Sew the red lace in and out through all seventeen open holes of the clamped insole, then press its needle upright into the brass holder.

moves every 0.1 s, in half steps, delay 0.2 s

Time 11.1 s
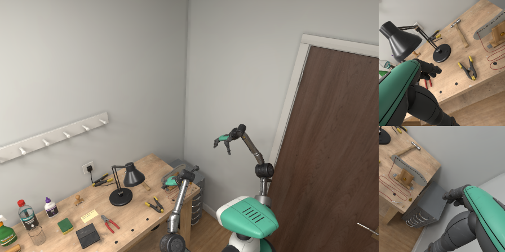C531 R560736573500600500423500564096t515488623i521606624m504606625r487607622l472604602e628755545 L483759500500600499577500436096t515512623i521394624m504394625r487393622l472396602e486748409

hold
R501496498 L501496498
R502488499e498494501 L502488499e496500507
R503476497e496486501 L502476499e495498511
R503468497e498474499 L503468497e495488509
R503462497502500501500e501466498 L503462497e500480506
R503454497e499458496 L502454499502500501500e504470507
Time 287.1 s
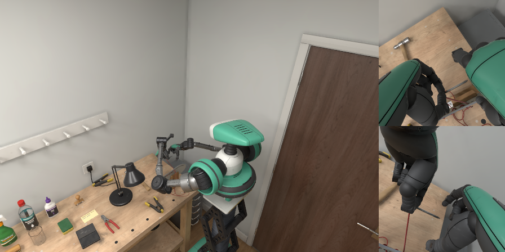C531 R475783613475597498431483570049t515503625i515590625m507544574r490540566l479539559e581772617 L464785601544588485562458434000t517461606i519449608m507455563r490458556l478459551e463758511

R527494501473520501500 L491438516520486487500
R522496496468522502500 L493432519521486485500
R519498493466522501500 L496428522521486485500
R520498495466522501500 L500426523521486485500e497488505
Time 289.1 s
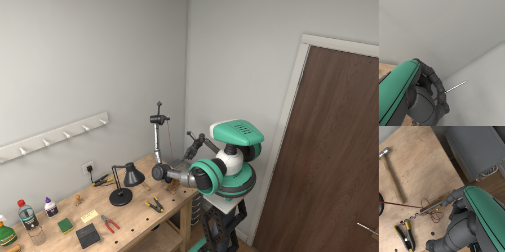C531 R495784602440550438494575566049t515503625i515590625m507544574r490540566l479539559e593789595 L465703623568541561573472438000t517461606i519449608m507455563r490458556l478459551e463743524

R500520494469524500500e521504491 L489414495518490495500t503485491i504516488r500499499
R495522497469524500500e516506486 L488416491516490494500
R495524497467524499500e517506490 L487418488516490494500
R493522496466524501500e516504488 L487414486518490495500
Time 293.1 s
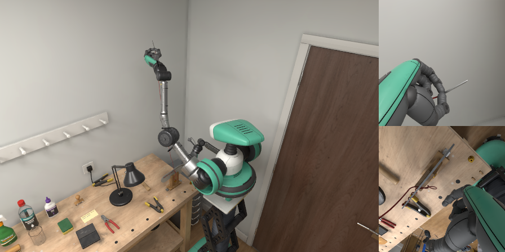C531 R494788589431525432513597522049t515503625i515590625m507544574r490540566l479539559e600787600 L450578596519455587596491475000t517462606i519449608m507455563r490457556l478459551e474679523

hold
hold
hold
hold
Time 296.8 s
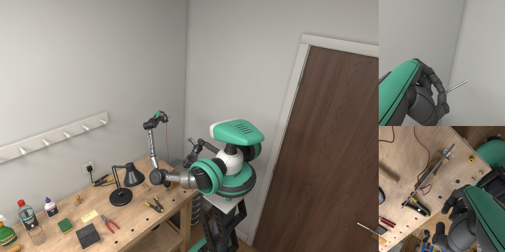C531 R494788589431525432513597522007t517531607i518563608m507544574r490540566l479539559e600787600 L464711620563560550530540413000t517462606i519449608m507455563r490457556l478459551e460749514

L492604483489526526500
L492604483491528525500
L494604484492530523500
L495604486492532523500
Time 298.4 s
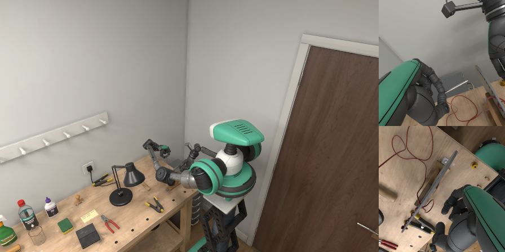C531 R487803591425535444524594526007t517531606i518563608m507544574r490540566l479539559e596788597 L464794616524597497435514425000t517462606i519449608m507455563r490457556l478459551e469753527

R487508509 L506544500500504506500
R494502509 L504528499
L501516498
L501506498
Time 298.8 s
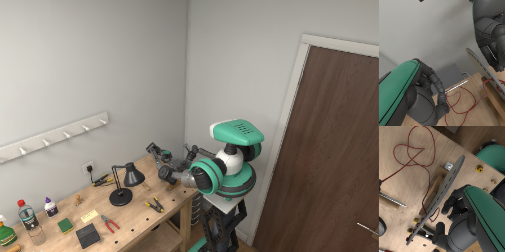C531 R483806594424537447527593526007t517531606i518563608m507544574r490540566l479539559e593788597 L465806616516599495429508430000t517462606i519449608m507455563r490457556l478459551e472755529

R500500500
hold
hold
hold
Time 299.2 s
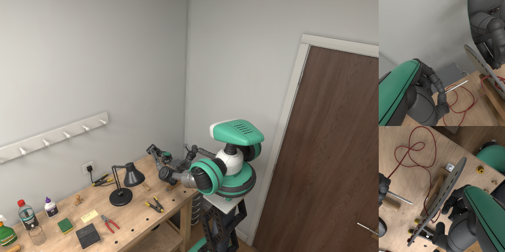C531 R483806594424537447527593526007t517531606i518563608m507544574r490540566l479539559e593788597 L465807616516599495429508430000t517462606i519449608m507455563r490457556l478459551e472755529

Lt503486493i504516485
hold
L502500499
L505500495
R500500500502500501500 L511500489498502499500
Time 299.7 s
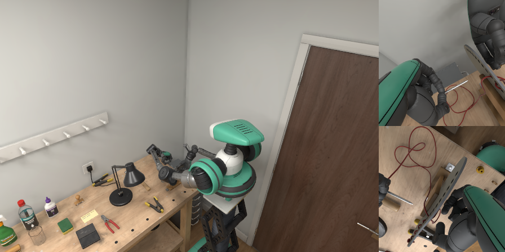C531 R483806594424537447527593526007t517531606i518563608m507544574r490540566l479539559e593788597 L465807616516599495429508430000t517462606i519449608m507455563r490457556l478459551e472755529

L517500482
L520500479499502498500
L520500479
L517500482
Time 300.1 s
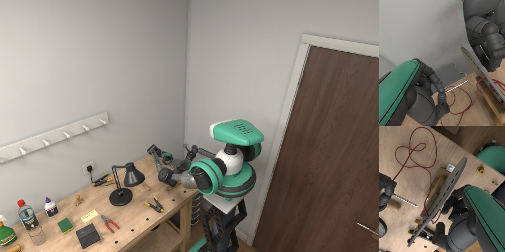C531 R483806594424537447526593527007t517531606i518563608m507544574r490540566l479539559e593788597 L467807614516598494429508430000t517462606i519449608m507455563r490457556l478459551e471757526

L516500486
L514498485
L516500486
L517500482
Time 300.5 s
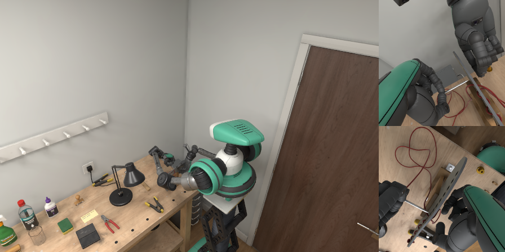C531 R483806594424537447526593527007t517531606i518563608m507544574r490540566l479539559e593788597 L471807610517598494428508431000t517462606i519449608m507455563r490457556l478459551e470762520

L520500479
L520498479
L520498480498500499500
L516500486e493504481
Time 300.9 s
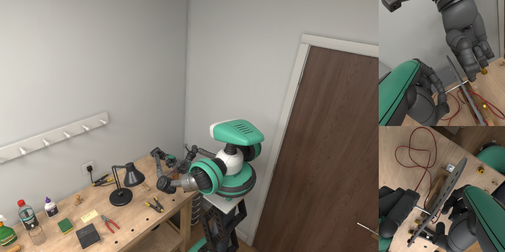C531 R483806594424537447526593527007t517531606i518563608m507544574r490540566l479539559e593788597 L475807607517598494428508431000t517462606i519449608m507455563r490457556l478459551e470764516

L511502489
hold
R498498499499500502500 L502498499
hold
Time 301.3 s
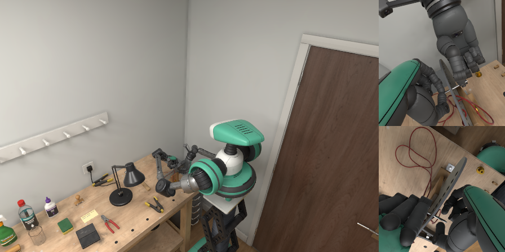C531 R483806594424537447527592527007t517531606i518563608m507544574r490540566l479539559e593788597 L478807603517598493429508430000t517462606i519449608m507455563r490457556l478459551e469766511

hold
Rt500501500i500498500
Rt500505500i500495500
hold
Ri500495500
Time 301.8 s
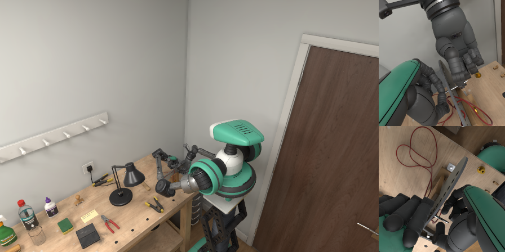C531 R483806594423537447526593527007t517531607i518562608m507544574r490540566l479539559e593789597 L478807603518598493428508431000t517462606i519449608m507455563r490457556l478459551e469766511

Ri500495500
Rt500501500i501495500
Rt500502500i501495500
Rt500503500
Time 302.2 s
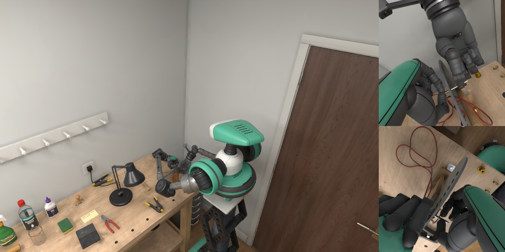C531 R483806594423537447526593527000t517536607i518556608m507544574r490540566l479539559e593789597 L478807603518598493428508431000t517462606i519449608m507455563r490457556l478459551e469766511

Rt500500499i500498499
Rt501507495i501493495m500500498r500500498l500500498
Rt502513491i503487490m500500497r500500497
Rt502515491i503486490m500500497r500500497l501500497
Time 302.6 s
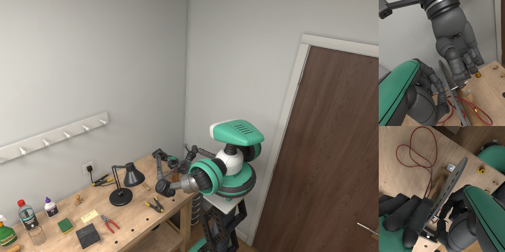C531 R483806594423537447526593527000t517537607i519553609m507544574r490540566l479539559e593789597 L478807603518598493428508431000t517462606i519449608m507455563r490457556l478459551e469766511

Rt502515491i503486490m500500497r500500497
Rm500500497r500500497l501500498
Rm500500497r500500497l500500498
Rm500500497r500500497l500500498
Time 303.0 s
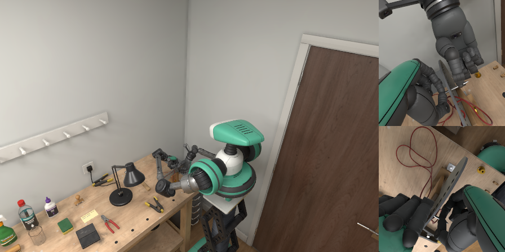C531 R483806594423537447526593527000t517539605i520551607m507544570r490540562l479539556e593789597 L478807603518598493428508431000t518462606i519449608m507455563r490457556l478459551e469766511

hold
Rm500500497r500501497l500501498
hold
Rm500500497l500501498
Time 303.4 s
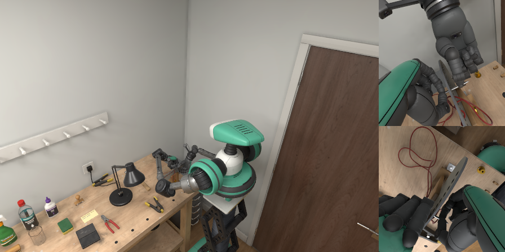C531 R483806594423537447526593527000t517539605i520551607m507544567r491540559l479539554e593789597 L478807603518598493428508431000t518462606i519449608m507455563r490457556l478459551e469766511

Lt501492496i502510492
Rm500501499r499501499l500501499 Lt500499500i500501500
Lt500501500i500499500
Lt500502500i500498500
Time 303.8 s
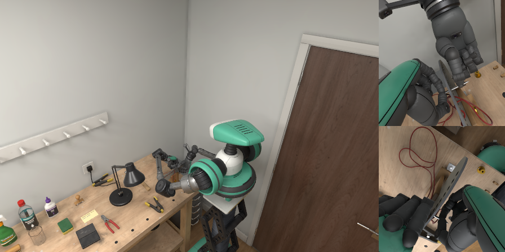C531 R483806594423537447526593527000t517539605i519551607m507544563r491541557l479541552e593789597 L478807603518598493428508431000t518462606i520449608m507455563r490457556l478459551e469766511

Rr500502499 Lt500503500i500498500
Lt500503500i499497500
Lt500507501i499490500m500501504r500501502l500501502
Lt500505500i499491500m500501507r500502506l500502505
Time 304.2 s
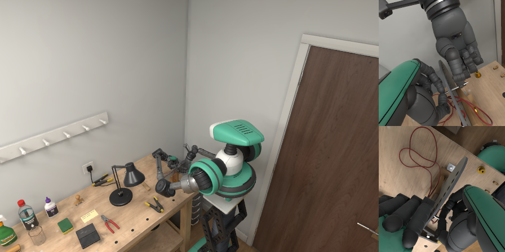C531 R483806594423537447526593527000t517539605i519551607m507545563r490542556l478541551e593789597 L478807603518598493428508431000t518464606i519447608m507455563r490457556l478459551e469766511

Lt499502500m500501507r500501505l500501504
Lm499500506r500501503l501502503
Lm499500504r500502504l501501504
Lm500500503l501500504
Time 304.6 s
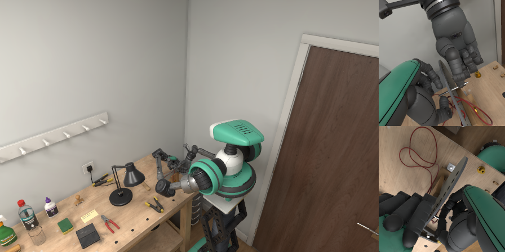C531 R483806594423537447526593527000t517539605i519551607m507545563r490543556l478541551e593789597 L478807603518598493428508431007t518469607i518438608m507457570r490459561l478460555e469766511

L498496499
L496490501r500500502
R503500497 L491484502500498500500
R508498492 L486476498498494499500r500499501
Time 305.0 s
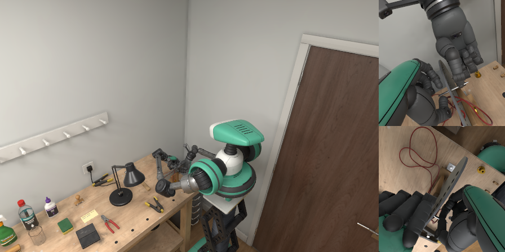C531 R483806594423537447526593527000t517539605i519551607m507545563r490543556l478541551e593789597 L478807603518598493428508431007t517469607i518437608m506457574r490461564l479461559e469766511

R514498487 L477472492496488501500
R521498483502498499500e520498501 L469472485494480500500
R526496482506494500500 L463474477491472502500
R526492488513488499500 L460476471491468504500
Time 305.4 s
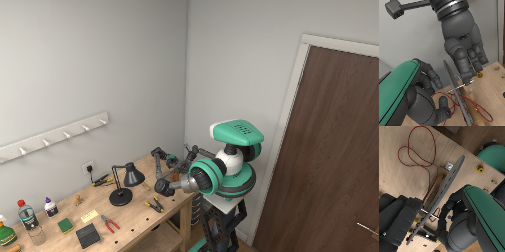C531 R484806593423537447526593527000t517539605i519551607m507545563r490543556l478541551e595789596 L475803603518598493432507427007t517469607i518437608m507457574r490460566l479461559e467764511

R524490494518484501500 L459480468491466504500
R524484504522478502500 L457480468492464506500
R522484510524476504500 L459480466494462509500
R520482512524474504500 L459480466495462509500
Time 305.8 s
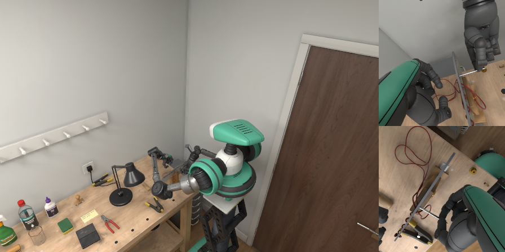C531 R489805590427541445524590536000t517539606i519551607m507545563r490543556l478541551e599788598 L467798597518598490449501414007t517469607i518437608m507457574r490460566l479461559e464763503

R520484512525472507500 L459478468495462509500
R520484512525472509500 L461478467495462509500
R520484512525472509500 L468478466496462507500
R520482512524472511500 L475478464497462505500
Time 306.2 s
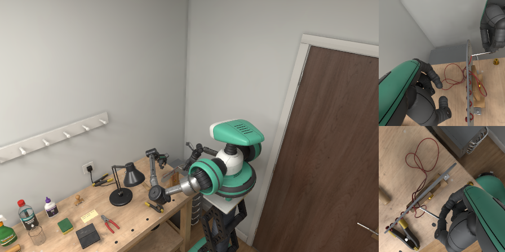C531 R495802592438550440510581557000t517539606i519551607m507545563r490543556l478541551e604784605 L457793590514599491478494403007t517469607i518437608m507457574r490460566l479461559e460760490

R520482512524472511500 L486478461495464503500
R520482512524472511500 L496476460494464500500
R517482513526474511500 L507474458493464496500
R513482512528474510500 L515474461489466493500
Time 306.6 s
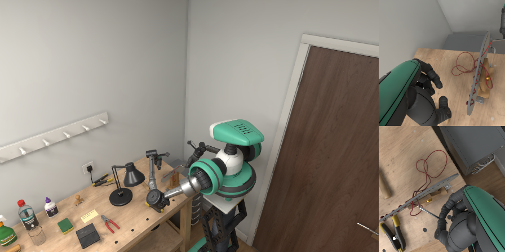C531 R499798595446557438492570571000t517539606i519551607m507545563r490543556l478541551e609781610 L453789582513599492505491400007t517469607i518437608m507457574r490460566l479461559e460758480

R509482511529476508500 L523478467488466491500
R502480509527478507500 L529484477486466490500
R494478507529478508500 L534492489485468488500
R488478507530480504500 L540498505483468485500
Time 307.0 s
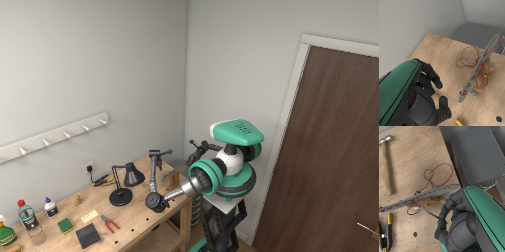C531 R502796597453565440476556579000t517539606i519551607m507545563r490543556l478541551e612778613 L456784575519598490526485405007t517469607i518437608m507457574r490460566l479461559e459756476

R485476508532482503500 L543506516483468487500
R481476507531482500500 L548508523482470489500
R482476505533484501500 L549510526484470490500
R482478504534484499500 L546510523486470492500
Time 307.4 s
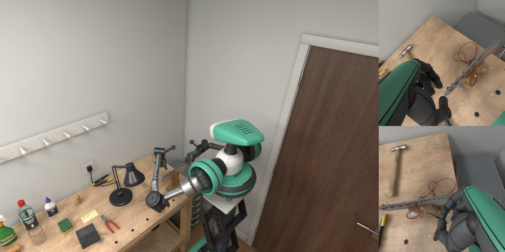C531 R500791599458575449462537585000t517539606i519551607m507545563r490543556l478541551e610775616 L464784575530594485546472416007t517469607i518437608m507457574r490460566l479461559e459758480

R481478501534484497500 L540510519487474494500
R480480497533484494500e456486517 L533508515490480497500
R479484492533486494500e457486515 L522504510494486498500
R479490486533484494500 L511502505498492499500
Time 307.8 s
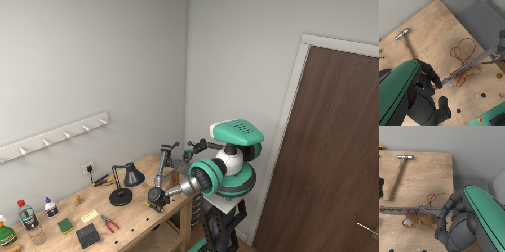C531 R496787600465586464452517586000t517539606i519551607m507545563r490543556l478541551e603773619 L474786579539590482560460430007t517469607i518437608m507457574r490460566l479461559e461761490

R479494480533482494500 L503500503
R480498476533482494500
R480498476530482496500
R483498479526482497500
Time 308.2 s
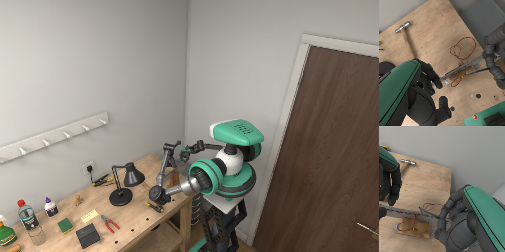C531 R492785599472594481442499582000t517539606i519551607m507545563r490543556l478541551e594771621 L477786581541590483564458436007t517469607i518437608m507457574r490460566l479461559e462762493

R486500484521484499500
R489500489515488500500
R494500492508492500500
hold
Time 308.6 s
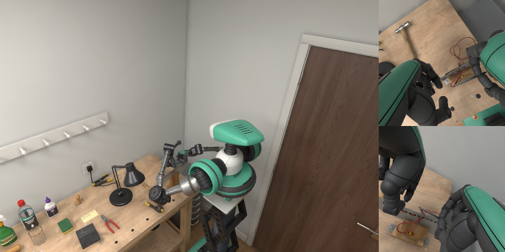C531 R488785595475597498432484571000t517539606i519551607m507545563r490543556l478541551e587769621 L477786581541590483564458436007t517469607i518437608m507457574r490460566l479461559e462762493

hold
hold
L504498501498500501500
L507496506495500503500
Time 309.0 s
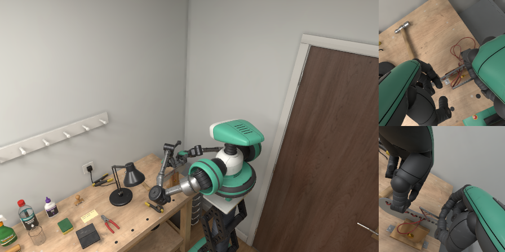C531 R488785594475597500430483569000t517539606i519551607m507545563r490543556l478541551e586769621 L477786581541590483564458435007t517469607i518437608m507457574r490460566l479461559e462762493

L515496514495500503500
L520496518495500503500
L521496520497500503500
L520498518
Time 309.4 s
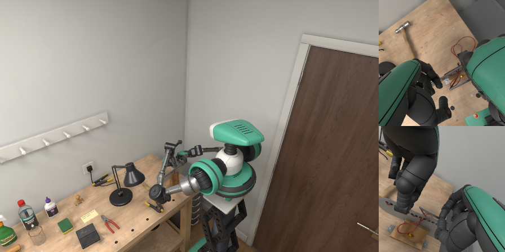C531 R488785594475597499430483569000t517539606i519551607m507545563r490543556l478541551e586769621 L479786582540590480565457437007t517469607i518437608m507457574r490460566l479461559e462762498

L513500512
L507500506
hold
hold
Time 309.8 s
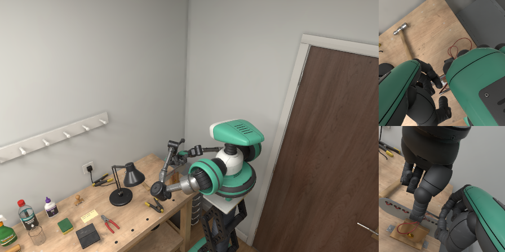C531 R488785594475597499430483569000t517539606i519551607m507545563r490543556l478541551e586769621 L482786586539590479565458437007t517469607i518437608m507457574r490460566l479461559e463762502

L500498500
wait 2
L500500500
Rt503515492i503485489 Lt500495500i500506500
hold
Li500506500
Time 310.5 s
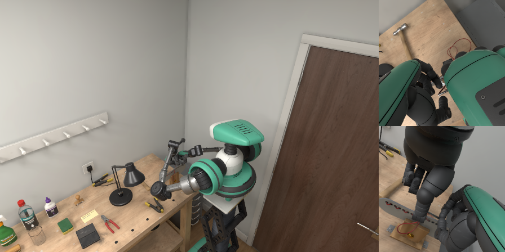C531 R488785594475597499430483569000t517539606i519551607m507545563r490543556l478541551e586769621 L482786586539590480565458437005t517468607i518439608m507457574r490460566l479461559e463762502

Li501506500
Lt500499500i501506500
Lt501499500i501504499
Lt500497500i500501499
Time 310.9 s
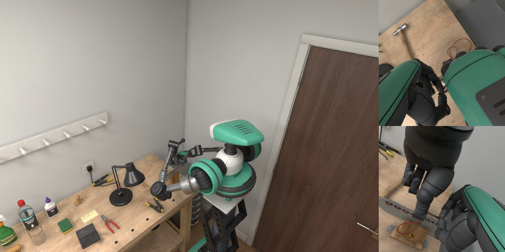C531 R488785594475597499430483569000t517539606i519551608m507545563r490543556l478541551e586769621 L482786586539590479565458437000t517463607i519447609m507457574r490460566l479461559e463762502

Lt500496500
Lt500495500
Lt501498498i501504498
Lt501497497i501506497m500500498r500500498l500500499
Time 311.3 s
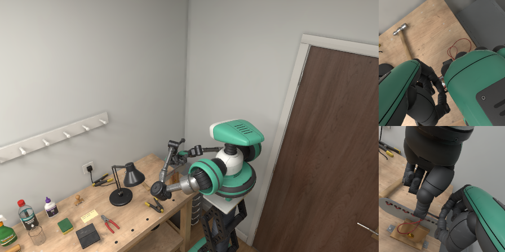C531 R488785594475597499430483569000t517539606i519551608m507545563r490543556l478541551e586769621 L482786586539590479565458437000t517461607i519447608m507457574r490460566l479461559e463762502

R500498500 Lt500496497i501507496m500500497l500500498
Lt500495497i501507496r500500497l500500497
Lt500494497m500500497
Rt502511494i502489492 Lt501493496i502508495r500499498l500500498
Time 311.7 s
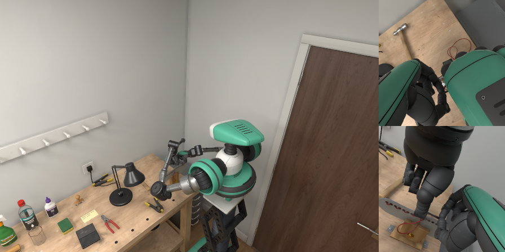C531 R488785594475597499430483569000t517539606i519551608m507545563r490543556l478541551e586769621 L482786586539590480565458437000t518461606i519448608m507457571r490460564l479461557e463762502

Rt501503498i501496498 Lm500500498
Rt500499500i500501500
Rt500498500 Lt500491495i501509494m500499498r499499498l500499499
Rt500498500i500503500
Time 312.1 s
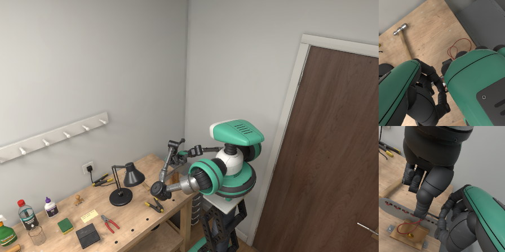C531 R488785594475597499430483569000t517538606i520551608m507545563r490543556l478541551e586769621 L482786586539590479565458437000t518461606i520448608m507457569r490459562l479460556e463762502

Rt500497500i499503500 Lt501490494i502510493l500499499
Rt500494501i499508500m500499503r500498502l500499502
Rt500494500i498509500m500499506r500499504l501497503 Lt502489494i503511493m500500499r500500499l501500499
Rt500497500m499500506r500497504l500498505 Li503512492
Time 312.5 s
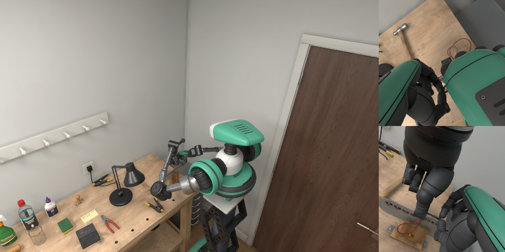C531 R488785594475597499430483569000t517536606i519554608m507545563r490543556l478541551e586769621 L482786586539590479565458437000t518461606i519448608m507456567r490458560l478459554e463762502

Rm499500506r500499506 Lt502488493m500500498r500500498
Rm500499505r500499503l500500502 Lt502487492i503513491l500500499
Rr500500502l501500502
R501498502m500500502r500500502 Lt502486492i503514490r500499499
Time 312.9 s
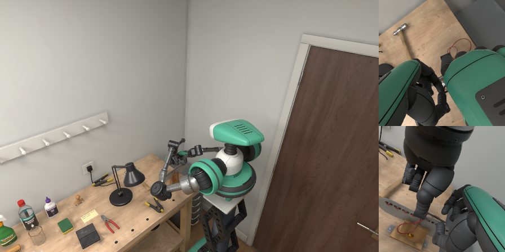C531 R488785594475597499430483569007t517532606i518563608m506544572r490540562l478539556e586769621 L482786586539590479565458437000t518461606i519448608m507456565r490458558l479459553e463762502

R509496506l501500502
R517492515m500500501r500500502l500500502 L500496500t502485491i503515489m500500499r500499499l500499499
R525490523500496500500m500500501r500500502 L500484500503500497500
R527488530501492498500 L502466501506500491500t502484490i503516488m500499498r500500499
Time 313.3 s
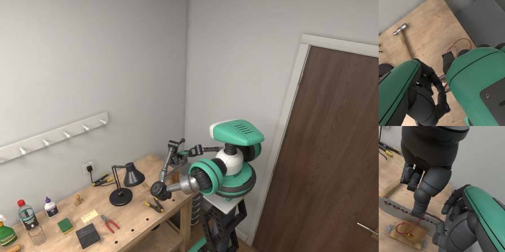C531 R489784596475597500430483569006t517532606i518563608m506543574r490540565l479539559e588769622 L482785586539590479565458437000t518461606i519448608m507456565r490458558l478459552e463762502

R519490536501484498500 L502446499512500485500e491488489
R508494538499476498500 L504428499518498478500e480474482
R498498537497470495500e534464526 L506410500521498475500e478470482
R489502532498466491500 L511402499524498473500e486478490
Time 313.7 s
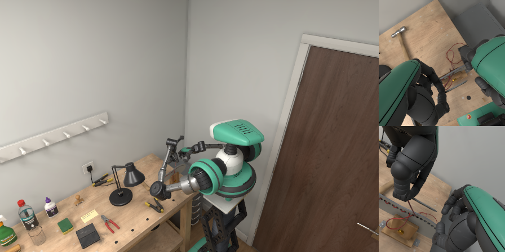C531 R493783601476597498424483563006t517532606i518563608m506543574r490540566l478539559e595766625 L483777586545588485562457434000t518461607i519448608m507455563r490458557l478458552e462761501

R481502530497464489500 L513396499524500473500
R478506527493464488500 L515396500524502473500
R476508527491464487500 L515394500523502475500
R477512525491464487500 L515396500523502475500
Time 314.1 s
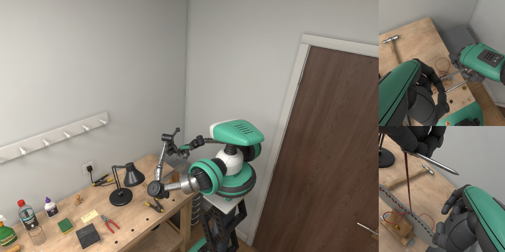C531 R491783608485598491410490543006t517532606i518563608m506543574r490540566l478539559e599759630 L486757587561579500555458428000t518461607i519448608m507455563r490458557l478458552e459756498

R475514524491464487500 L511396497525502476500
R473514522492464490500 L509394496525500478500
R473514522494462492500 L503392495525498478500
R476516520493462496500 L501392496525498478500
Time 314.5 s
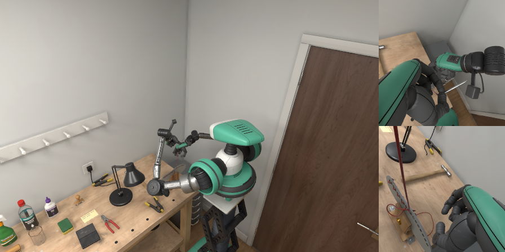C531 R486786613498598482402501519006t517532606i518563608m506543574r490540566l478539559e595756632 L489735587573567512547462420000t518461607i519448608m507455563r490458557l478458552e458754501

R477518517494464500500 L500392494527498478500
R477520515495464505500 L498392493527498478500
R478522511498464508500 L496392491526498480500i503516487r500499499l500500499
R479524509499462510500 L497392489526498480500
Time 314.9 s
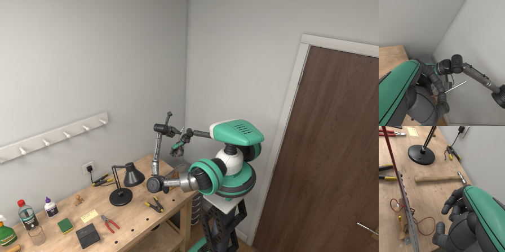C531 R481790617506597478401503489006t517532606i518563608m506543574r490540566l478539559e585756631 L489709586583550525543472414000t518461607i519448608m507455563r490458557l478458552e457749505

R479526507501462513500 L495392486526498480500
R479528507501462513500 L493394486526498480500
R480528505501464513500 L490394485526498482500
R480524505503464511500 L486394484526496482500
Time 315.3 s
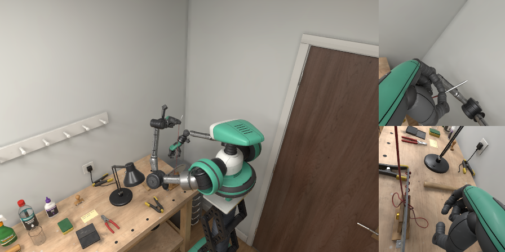C531 R477795618504598478406497466006t517532606i518563608m506543574r490540566l478539559e580757629 L489688584588535533541481411000t518461606i519448608m507455563r490457556l478458551e456745509

R480522505504466509500 L482396483526496482500
R482520505503470505500 L479398480526496482500
R486516505501478502500 L477396477526496482500
R491510502502484501500 L478396475525496484500
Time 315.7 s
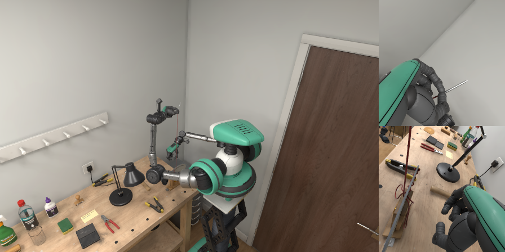C531 R473800619503598480418491443006t517532606i518563608m506543574r490540566l478539559e571757625 L485666581590517540542492409000t518461606i519448608m507455563r490457556l478458551e456739513

R496504501 L480398474525496484500
R500502500500496500500 L483398471525494484500
R500500500 L484398467525496484500
L485398465525498486500
